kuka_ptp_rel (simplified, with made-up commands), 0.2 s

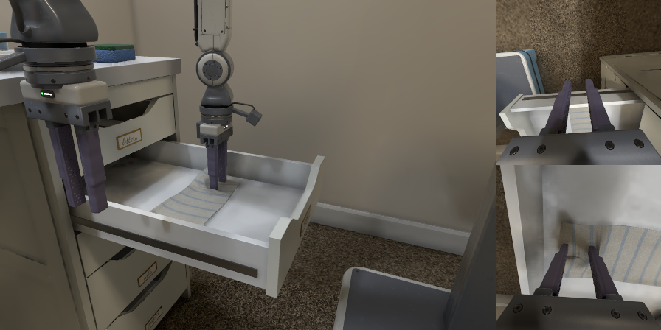R joints -14 86 92 -4 2 16, 642 -96 487, 0 0 -100, -3 100 0, 35. L joints 9 65 111 2 3 -101, 642 239 609, 0 0 -100, 100 0 0, 24. Torso joints 635. Camera 339 478 797, 35 -86 -39, -92 -38 2

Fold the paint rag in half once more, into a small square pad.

R: PTP_REL {A1 0.09, A2 -0.36, A3 0.40, A4 -0.19, A5 -0.04, A6 0.10}
R: GRIP(35.2)
